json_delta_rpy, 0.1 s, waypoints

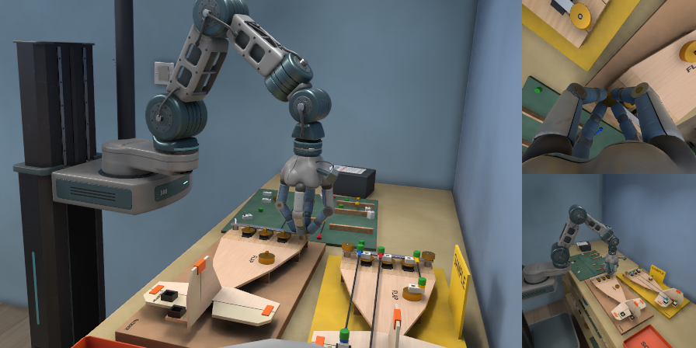R 570 -91 882, 0 1 -100, -100 -5 0, 17, tips 0 -18 157, 18 0 157, 0 18 158, -18 0 158. Base. Camera 848 -1126 1254, -34 91 -24, 93 35 4

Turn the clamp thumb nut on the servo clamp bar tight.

{"arm": {"position": {"x": 0.3, "y": -0.6, "z": 0.8}, "rotation": {"roll": -0.1, "pitch": -0.1, "yaw": 0.2}, "grip": 0.02, "thumb": {"thumb_x": 0.0, "thumb_y": 7.1, "thumb_z": -3.2}, "index": {"index_x": -11.2, "index_y": 0.0, "index_z": -5.6}, "middle": {"middle_x": 0.0, "middle_y": -12.6, "middle_z": -5.6}, "ring": {"ring_x": 12.5, "ring_y": 0.0, "ring_z": -5.8}}}
